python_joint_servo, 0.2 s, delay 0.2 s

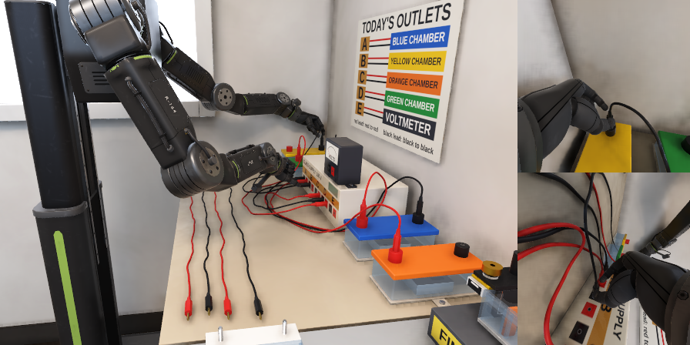R joints 24 13 -61 85 6 -27 -43, 509 89 50, 81 5 -59, -6 100 0, 9, tips 13 24 104, 13 55 105, 6 37 61, -8 33 55, -18 33 49. L joints 43 19 26 41 38 -45 -7, 694 435 128, 41 -47 -78, -84 -54 -11, 8, tips 13 -25 104, 13 -55 105, 6 -36 59, -8 -34 53, -19 -34 47. Torso joints 820. Base. Camera 234 -935 410, 15 94 -30, 99 -15 0
right.servo_j([0.421, 0.220, -1.073, 1.485, 0.107, -0.463, -0.744])
right.gripper.move(0.009)
right.move_thumb(0.013, 0.024, 0.104)
right.move_index(0.013, 0.055, 0.105)
right.move_middle(0.006, 0.037, 0.061)
right.move_ring(-0.008, 0.033, 0.055)
right.move_little(-0.018, 0.033, 0.049)
left.servo_j([0.756, 0.338, 0.458, 0.716, 0.664, -0.789, -0.122])
left.gripper.move(0.008)
left.move_thumb(0.013, -0.025, 0.104)
left.move_index(0.013, -0.055, 0.105)
left.move_middle(0.006, -0.036, 0.059)
left.move_ring(-0.008, -0.034, 0.053)
left.move_little(-0.019, -0.034, 0.047)
torso.move(0.820)
base.move(0.000, 0.000, 0.000)

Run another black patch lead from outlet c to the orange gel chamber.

right.servo_j([0.091, 0.266, -0.859, 1.887, -0.237, -0.732, -0.603])
right.move_index(0.012, 0.055, 0.105)
right.move_middle(0.006, 0.037, 0.062)
right.move_ring(-0.008, 0.034, 0.054)
right.move_little(-0.018, 0.033, 0.050)
left.servo_j([0.507, 0.292, 0.380, 1.297, 0.432, -1.005, 0.076])
left.gripper.move(0.009)
left.move_thumb(0.013, -0.024, 0.104)
left.move_index(0.013, -0.054, 0.105)
left.move_middle(0.006, -0.036, 0.062)
left.move_ring(-0.008, -0.034, 0.056)
left.move_little(-0.018, -0.034, 0.049)
